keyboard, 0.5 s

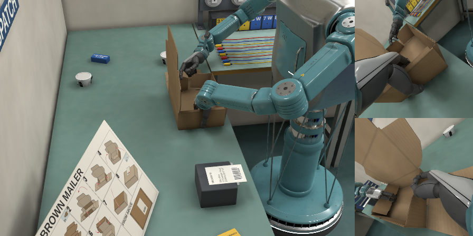R 67 917 1544, 25 17 -95, -95 22 -21, 0, tips 33 78 94, 29 109 122, 6 40 64. L 80 973 1306, -7 100 2, 20 3 -98, 43, tips 15 -18 124, 21 -76 126, 4 -76 125. Base. Camera 1753, -1 59 81, 100 1 0

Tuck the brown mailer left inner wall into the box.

L> r3 s1 i4 j1 x16 thumb 0 -5 -1 index 0 4 -2 middle 0 1 -1
